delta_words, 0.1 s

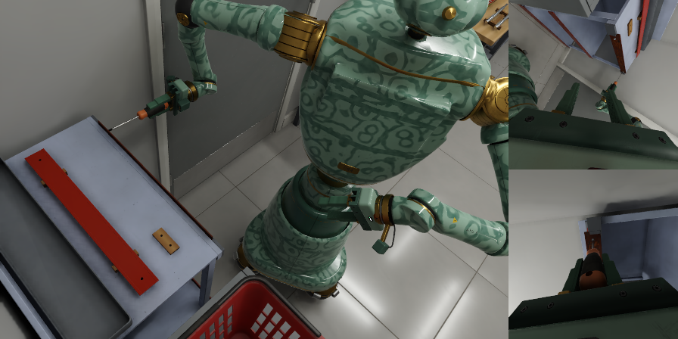R -182 930 842, -74 -1 -68, -9 99 8, 33. L 295 802 467, -75 60 29, -59 -80 12, 50. Base. Camera 1838, 12 81 57, 99 -14 0

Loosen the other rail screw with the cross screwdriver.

R left 3 up 1 near 3 tipaway 4 tipleft 4 close 33 L right 0 B500500500
